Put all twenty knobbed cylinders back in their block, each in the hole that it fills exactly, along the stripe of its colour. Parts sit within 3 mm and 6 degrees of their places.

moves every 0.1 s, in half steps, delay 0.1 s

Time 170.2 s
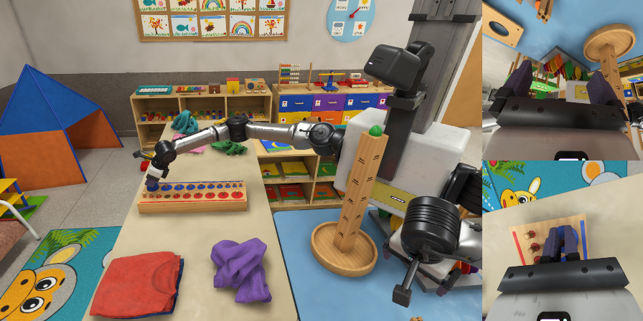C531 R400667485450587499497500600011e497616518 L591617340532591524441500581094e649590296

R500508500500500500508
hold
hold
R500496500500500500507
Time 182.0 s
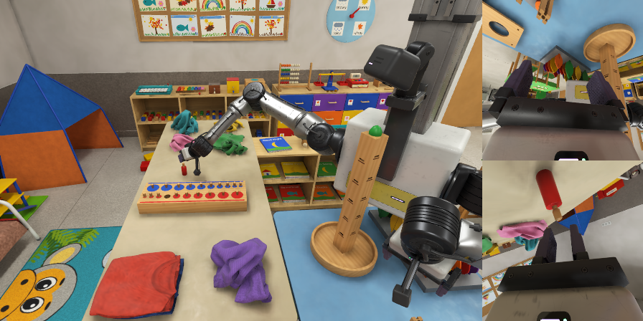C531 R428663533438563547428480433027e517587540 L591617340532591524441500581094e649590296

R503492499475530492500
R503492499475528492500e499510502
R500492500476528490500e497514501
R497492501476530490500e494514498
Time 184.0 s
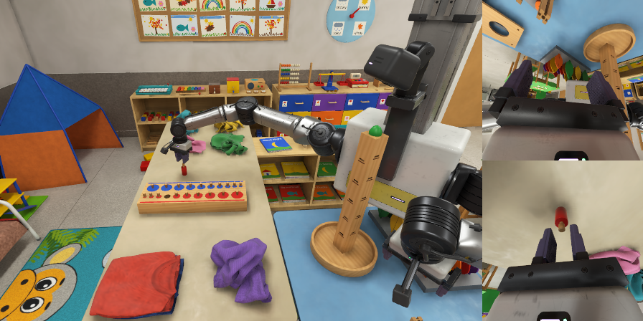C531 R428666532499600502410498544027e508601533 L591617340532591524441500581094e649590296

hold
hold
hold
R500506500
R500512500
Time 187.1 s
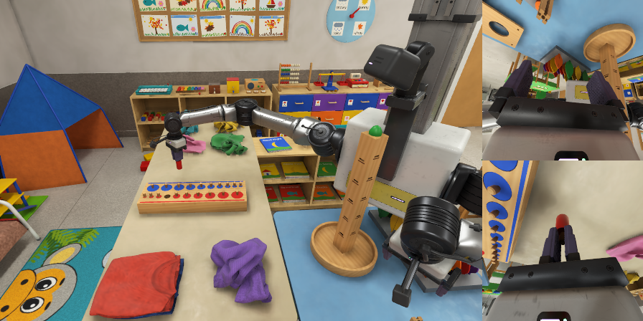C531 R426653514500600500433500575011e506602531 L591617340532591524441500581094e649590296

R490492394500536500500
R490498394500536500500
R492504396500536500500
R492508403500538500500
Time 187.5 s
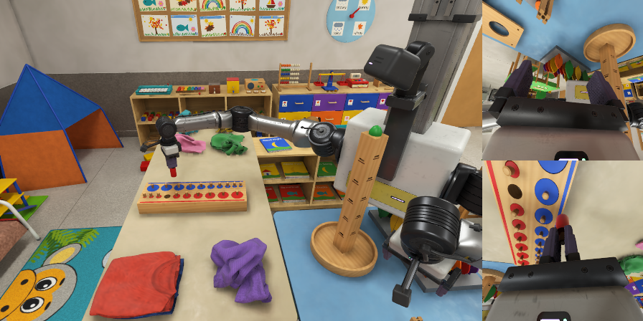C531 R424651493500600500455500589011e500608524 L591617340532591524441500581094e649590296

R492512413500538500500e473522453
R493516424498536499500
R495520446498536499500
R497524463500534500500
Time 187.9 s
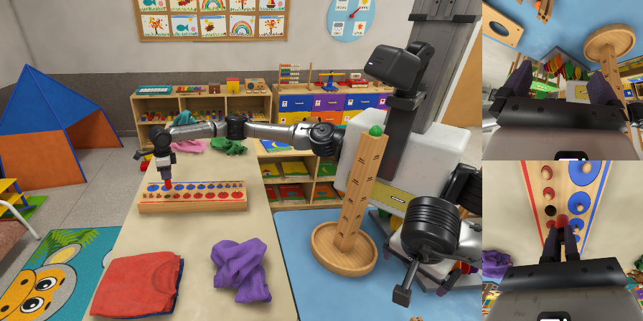C531 R423653475500600500480500598011e495614514 L591617340532591524441500581094e649590296

R499520483500522500500
R500514494
R499508502
hold
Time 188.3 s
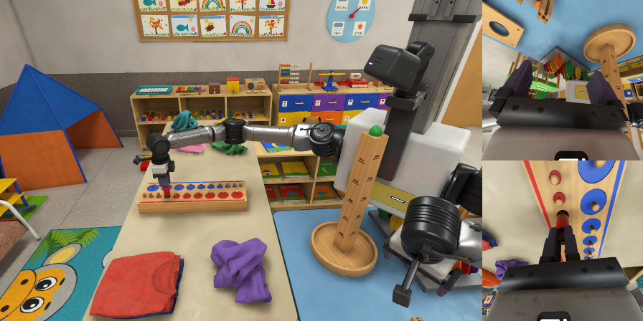C531 R423657470500600500497500600011e493616511 L591617340532591524441500581094e649590296

hold
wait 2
R498504499
R497508501
R498512499
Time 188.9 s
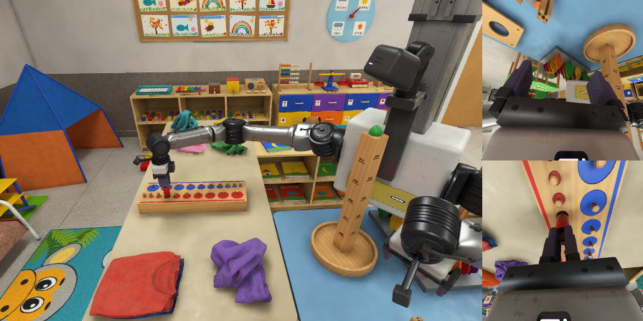C531 R422658470500600500496500600011e493616511 L591617340532591524441500581094e649590296

R500516500
R500524500
R500530500
R500530500
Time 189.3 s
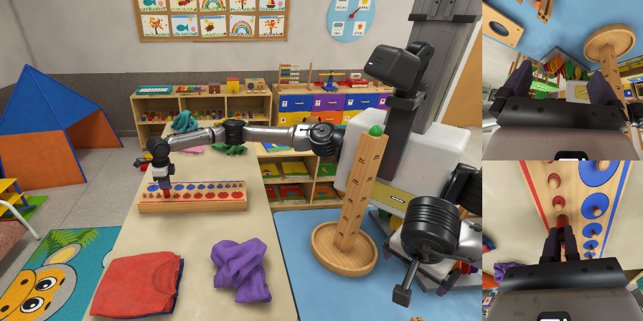C531 R422661470500600500496500600011e493617511 L591617340532591524441500581094e649590296

R500528500
R500524500
R500522500
R500522500
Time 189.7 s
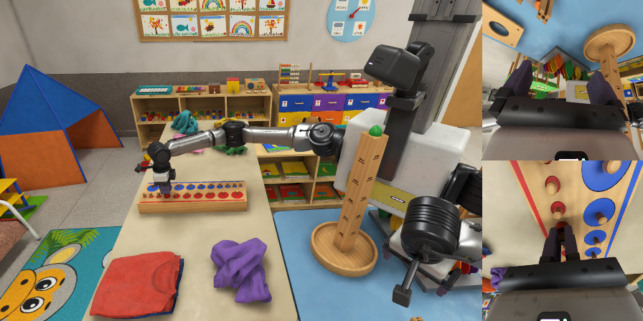C531 R422666470500600500496500600011e493619510 L591617340532591524441500581094e649590296

R500520500500502500510
R500512500500502500508
hold
hold
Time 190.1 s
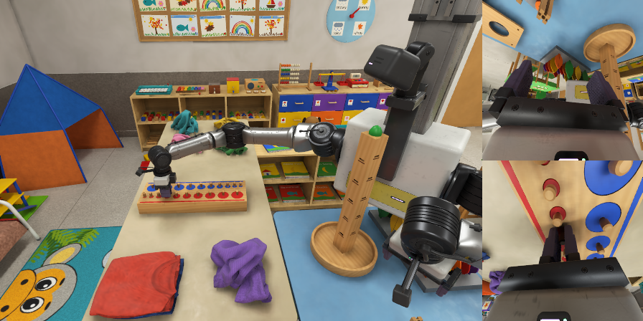C531 R422671470500600500497500600011e493620510 L591617340532591524441500581094e649590296

R500498500500500500506
R500488500
R499472502
R499454510
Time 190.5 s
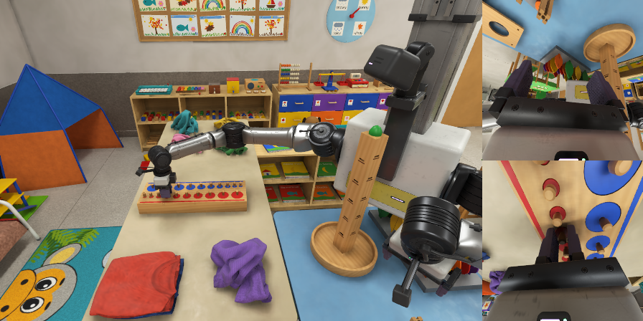C531 R422670470501600500497500600019e493620510 L591617340532591524441500581094e649590296

R498446525
R498444550
R499450573
R498462592
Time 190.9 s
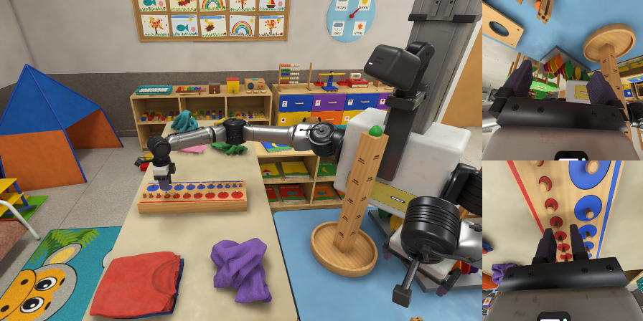C531 R422660475500600500497500600027e494616513 L591617340532591524441500581094e649590296

R498474598
R496484602
R496490602
R497496600
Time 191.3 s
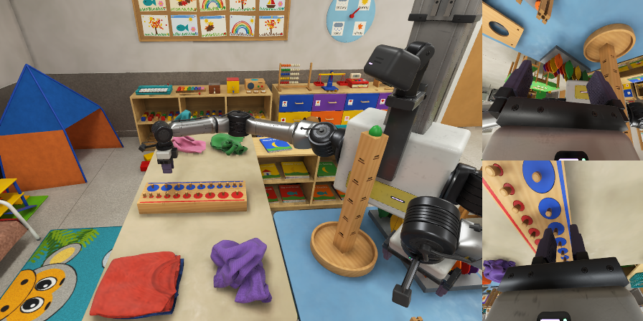C531 R422654492500600500497500600027e499611521 L591617340532591524441500581094e649590296

R498498598
R499500588
R499500575
R498500558
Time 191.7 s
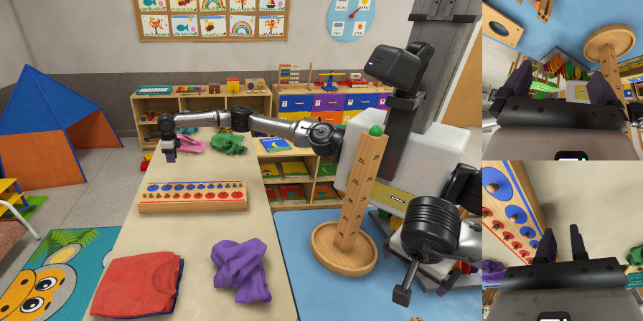C531 R421653515501600499497501600027e502607525 L591617340532591524441500581094e649590296

R498500544
R499500529
R499500516
R500500506
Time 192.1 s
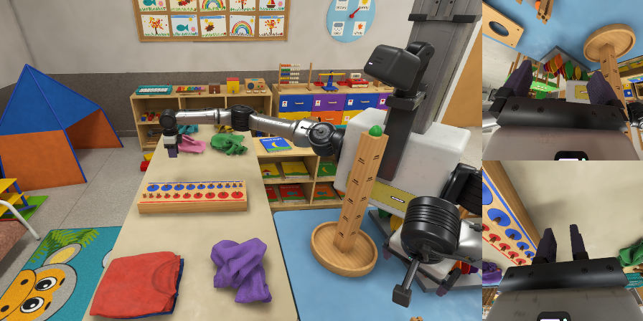C531 R421653524501600499497501600027e502607526 L591617340532591524441500581094e649590296

hold
hold
hold
hold
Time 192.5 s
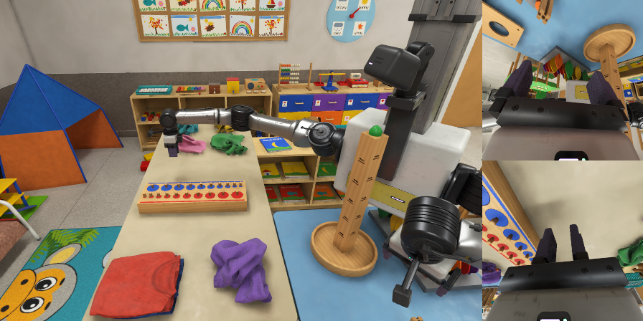C531 R421653525500600500497500600027e502607526 L591617340532591524441500581094e649590296

hold
hold
hold
hold
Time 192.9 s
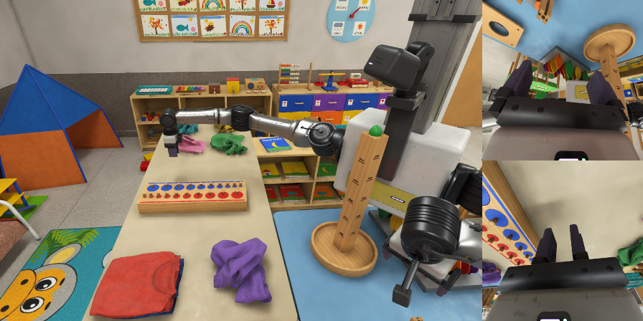C531 R421653525500600500497500600027e502607526 L591617340532591524441500581094e649590296

done
